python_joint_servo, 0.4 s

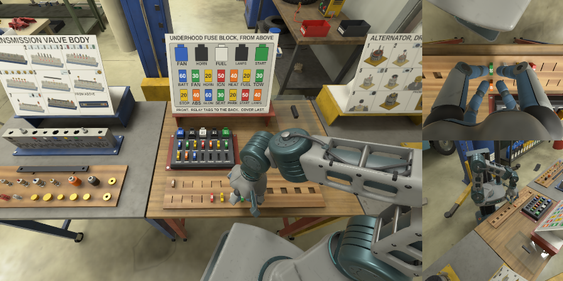R joints 34 -116 4 124 0 52 7, 241 207 78, 1 1 -100, 26 96 1, 29, tips 0 -24 158, 24 0 157, 0 23 157, -24 0 157. Torso joints 575. Base. Head 29 54. Camera 3 197 677, 51 28 -81, 48 -88 0
arm.servo_j([0.587, -2.020, 0.061, 2.165, 0.009, 0.909, 0.123])
arm.gripper.move(0.029)
arm.move_thumb(0.000, -0.024, 0.158)
arm.move_index(0.024, 0.000, 0.157)
arm.move_middle(0.000, 0.023, 0.157)
arm.move_ring(-0.024, 0.000, 0.157)
torso.move(0.575)
base.move(0.000, 0.000, 0.000)
head.move(0.505, 0.950)

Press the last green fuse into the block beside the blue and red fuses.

arm.servo_j([0.593, -2.022, 0.073, 2.192, 0.003, 0.873, 0.123])
arm.move_thumb(0.000, -0.025, 0.158)
arm.move_index(0.025, 0.000, 0.157)
arm.move_middle(0.000, 0.024, 0.157)
arm.move_ring(-0.025, 0.000, 0.157)
